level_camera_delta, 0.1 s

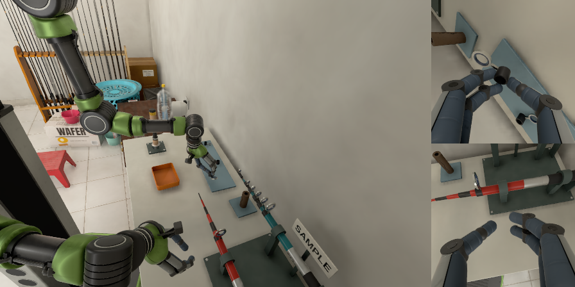R -30 571 266, 61 78 16, 29 -3 -96, 19, tips 0 -18 145, 12 18 147, -12 18 147. L 36 683 686, 56 79 -24, -66 60 45, 9, tips 0 13 144, 12 -18 147, -12 -7 144. Base. Camera 747, 5 61 79, 100 -9 0

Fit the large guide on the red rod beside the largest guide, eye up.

R500500500500500500499t500501500i500500500m500501500 L487497480475494495491t500494497i500512496m500500500 B500500500
